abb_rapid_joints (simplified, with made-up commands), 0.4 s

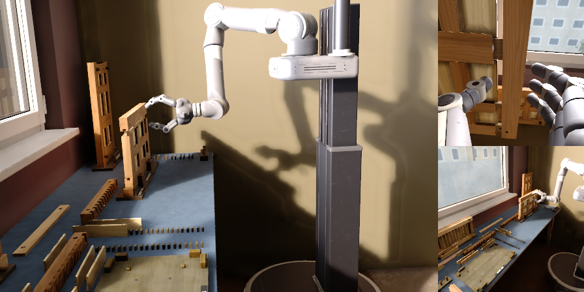R joints 42 74 16 119 0 -107 14, 654 -140 285, 100 -2 -6, 6 0 100, 63, tips 0 -44 176, 30 42 178, 0 42 178, -30 42 178. Torso joints 982. Base. Camera 423 1704 529, -2 -98 -21, -100 3 -4
MoveAbsJ [42.0,73.9,16.3,119.5,0.4,-106.8,13.8], v10, fine, tool0;
g_MoveTo 63.1;
Set_thumb [0.0,-44.4,176.4];
Set_index [30.3,41.7,178.0];
Set_middle [0.0,42.0,178.1];
Set_ring [-30.3,42.1,178.1];
Set_torso [982.4];
Set_base [0.0,0.0,0.0];

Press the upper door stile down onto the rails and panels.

MoveAbsJ [41.2,71.1,16.0,121.4,0.6,-105.2,14.5], v40, fine, tool0;
g_MoveTo 60.9;
Set_thumb [0.0,-41.9,175.3];
Set_index [30.3,40.5,178.0];
Set_middle [0.0,40.8,178.1];
Set_ring [-30.3,40.9,178.1];
Set_base [-0.1,0.0,0.0];
